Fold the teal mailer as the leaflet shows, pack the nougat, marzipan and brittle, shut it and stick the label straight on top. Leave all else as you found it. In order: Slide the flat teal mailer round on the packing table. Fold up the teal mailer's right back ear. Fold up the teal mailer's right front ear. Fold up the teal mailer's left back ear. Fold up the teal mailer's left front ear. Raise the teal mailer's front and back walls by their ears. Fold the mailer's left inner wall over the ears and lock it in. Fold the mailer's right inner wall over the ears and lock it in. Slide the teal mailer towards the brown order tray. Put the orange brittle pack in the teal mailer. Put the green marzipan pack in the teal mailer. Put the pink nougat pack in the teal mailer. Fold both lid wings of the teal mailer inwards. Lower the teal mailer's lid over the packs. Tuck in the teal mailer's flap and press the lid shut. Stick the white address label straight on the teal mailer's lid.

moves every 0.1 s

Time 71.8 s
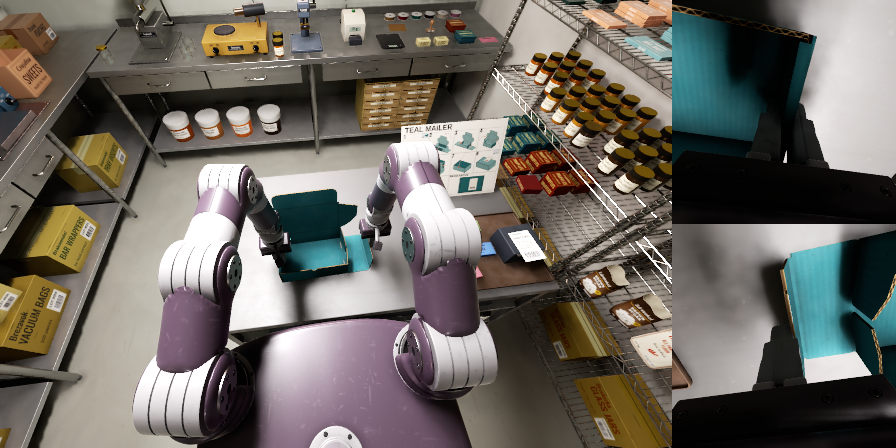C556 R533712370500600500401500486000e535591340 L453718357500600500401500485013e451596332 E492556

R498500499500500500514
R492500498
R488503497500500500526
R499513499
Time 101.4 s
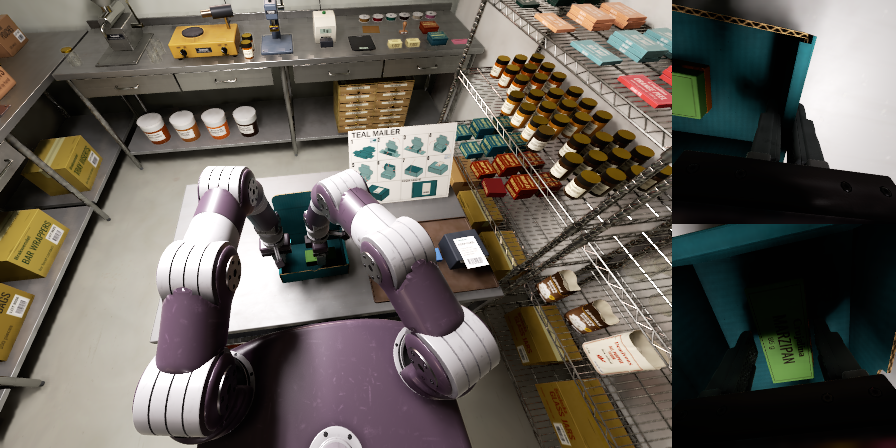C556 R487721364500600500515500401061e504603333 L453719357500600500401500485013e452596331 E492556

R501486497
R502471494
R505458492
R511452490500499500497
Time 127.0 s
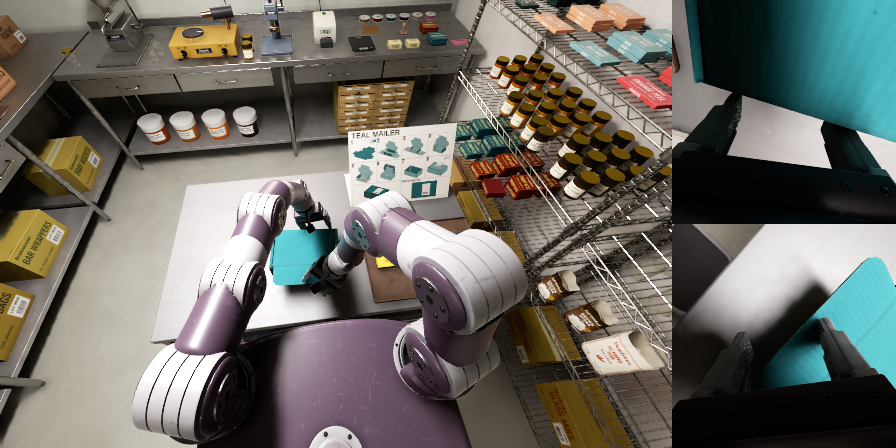C556 R483710331456590499420461546071e520593310 L485718390524597506403524495085e462618334 E492556

L500499499
hold
R500498499 L500499498
R500494499 L499498497
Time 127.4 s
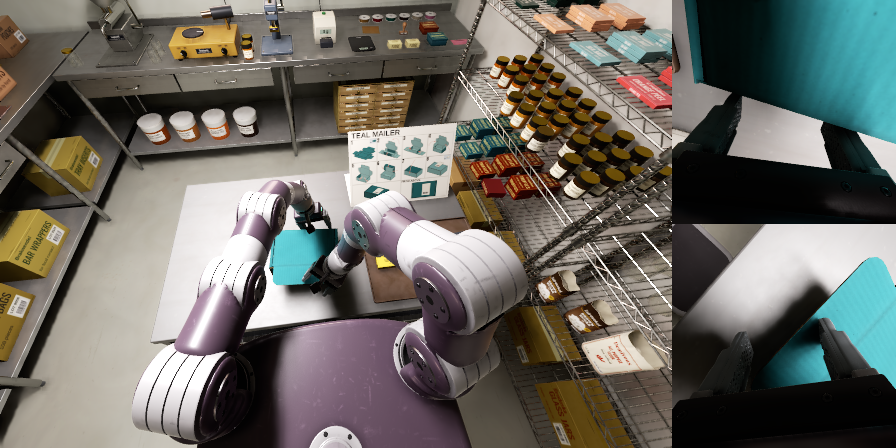C556 R483709331456590499420462547071e520593310 L485718389524597506403524495085e461618334 E492556

R499492497 L498497496
R496492493 L498496496
R495496491 L499496496
R497505494 L499497496
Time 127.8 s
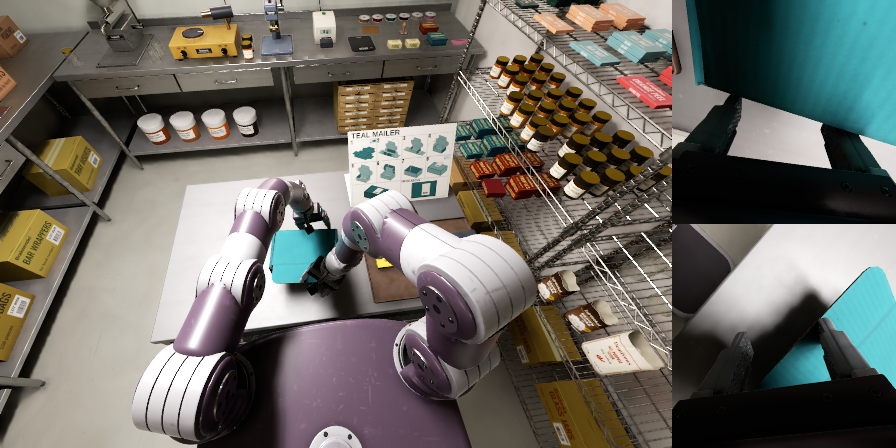C556 R482707329456590499420461547071e519590308 L484717388524597506403524495085e461615334 E492556

R499509497 L499497497
L499498498
R500501499
hold
hold
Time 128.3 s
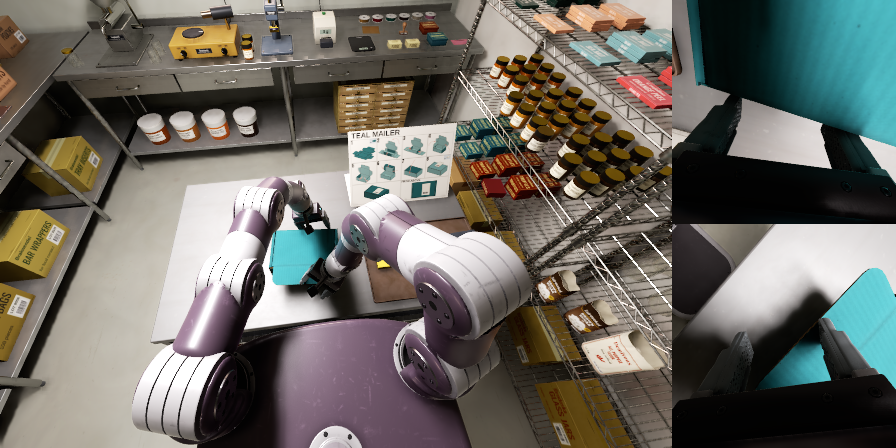C556 R481710329456590499420461547070e519593309 L484717388524597506403524495085e461614334 E492556

hold
hold
R499500499
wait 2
R499510500e496508507 L500499496500501500500
R499519502e493517512 L500499494
R499519505501499501500e495519512
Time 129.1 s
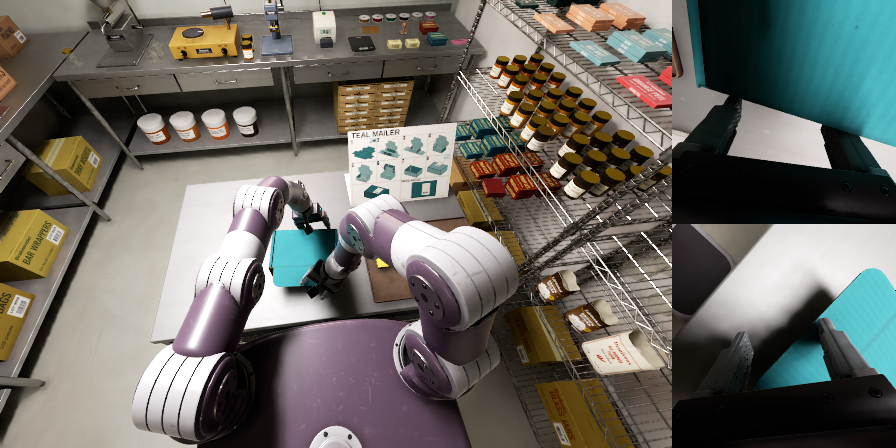C556 R481713330456590499420462546070e517596311 L484716387524597506403524497084e461612334 E492556

R499515508503496501500e499517508 Le500501501
R499510509507487499500
R498505508511477498500
R498501508513475498500
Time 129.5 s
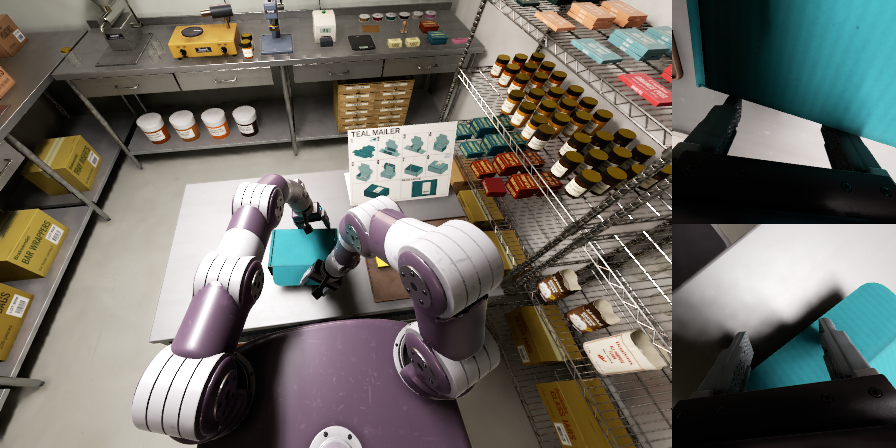C556 R481717333456590499413458525071e517599313 L484715387524597506403524497084e461611334 E492556

R500499508511479499500 L500500497
R500490511507487500500
R499481512
R498477512501499501500
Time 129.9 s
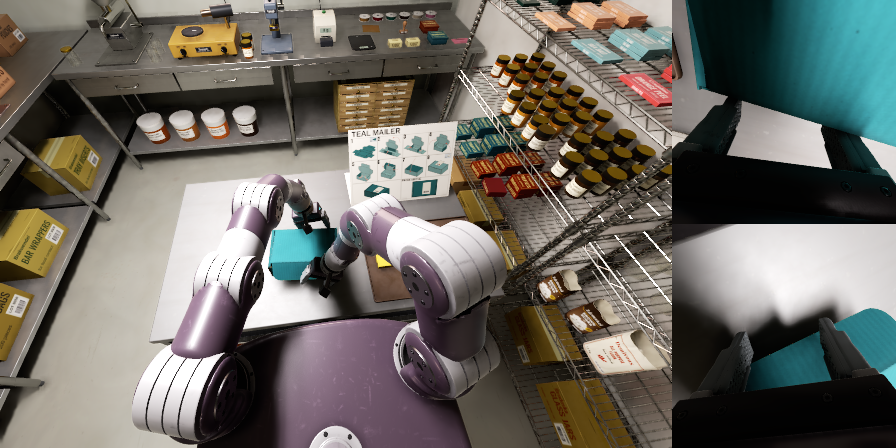C556 R482714336458591499409458504071e518597314 L484715387524597506403524497085e461611334 E492556

R498475512501499502500
R498474511501499502500
R498475510500501501500
R498483509497508501500
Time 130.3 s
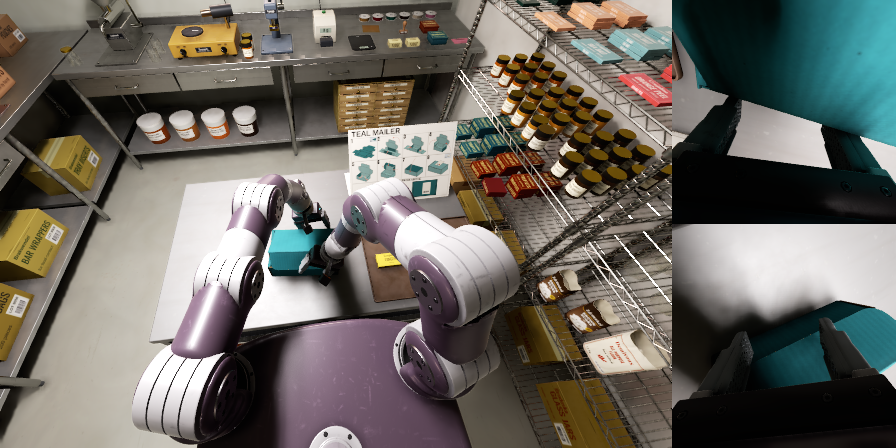C556 R481703341456590499410456504071e519589315 L484715387524597506403524497085e461611334 E492556

R498492507493515501500
R498497506490519502500
R499500505490520503500
R500505503494513502500
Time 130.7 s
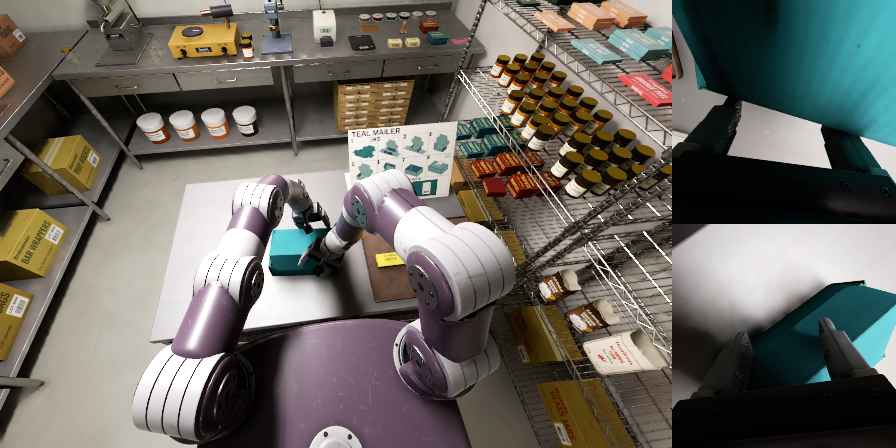C556 R481702343453588498416456532070e520588318 L484715387524597506403524497085e461611334 E492556

R501511501498506501500
R501514498
R501515497
R501509498
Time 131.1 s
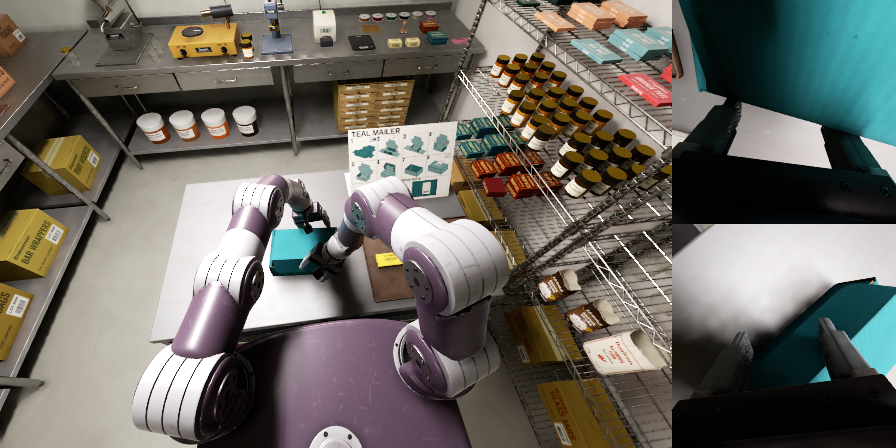C556 R481708341451587498418455536070e519593318 L484715387524597506403524497085e461611334 E492556

hold
R500499501
hold
hold
R500498500
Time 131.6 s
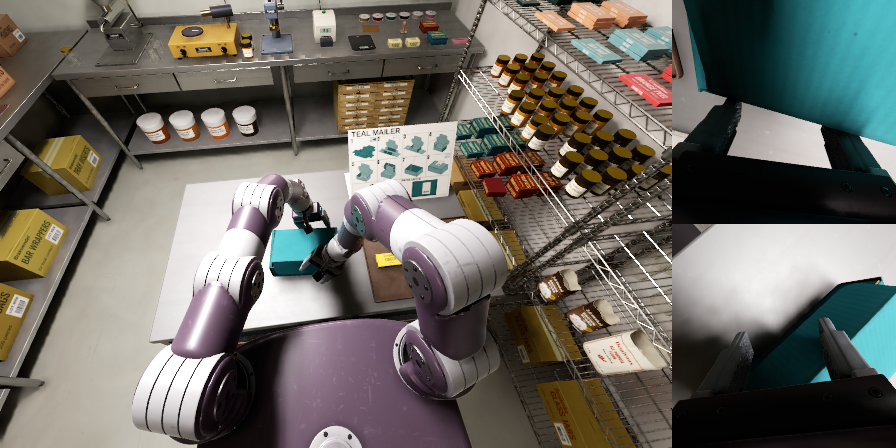C556 R481709341452588498418456536070e519594318 L484715387524597506403524497085e461611334 E492556

R500496498
R500489499500502500500
R499482503
R499480507
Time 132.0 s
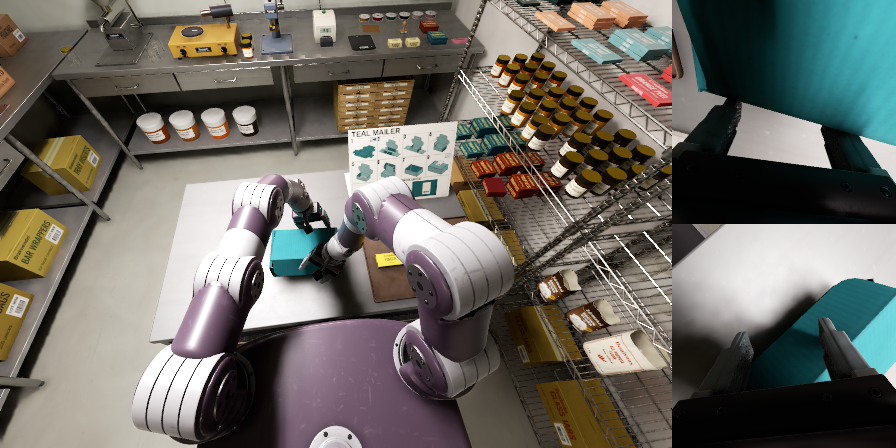C556 R481705340452588498418456537070e520590317 L484715387524597506403524497085e461611334 E492556

R500481510502500500500
R500484512503496499500
R501488513505493498500
R502494512507490498500
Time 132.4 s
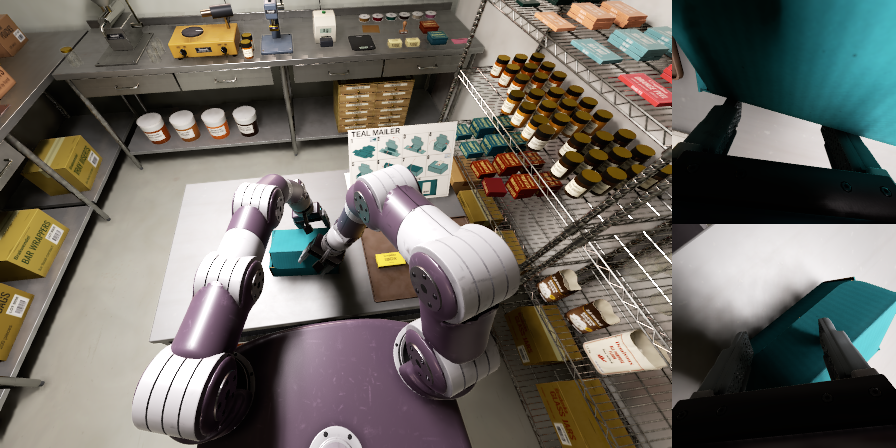C556 R481699344453588498416455531070e520585318 L484715387524597506403524497085e461611334 E492556

R502498511508488498500
R501500508505493498500
hold
hold
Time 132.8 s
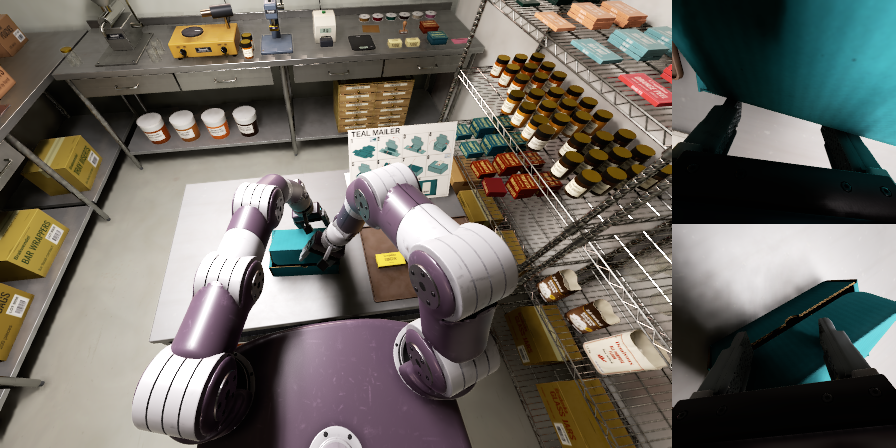C556 R482698347455589498412456516070e520585318 L484715387524597506403524497085e461611334 E492556

R500499502501501500500
hold
hold
R500499504503497498500
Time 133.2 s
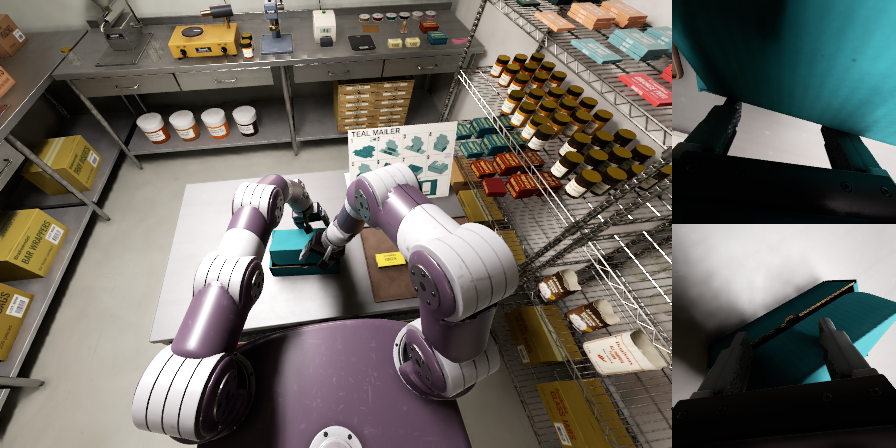C556 R482698347454589498412455515071e520585318 L484715387524597506403524497085e461611334 E492556

R501500507505492498500
R501503505504495498500
R500505501
R500506498501501497500
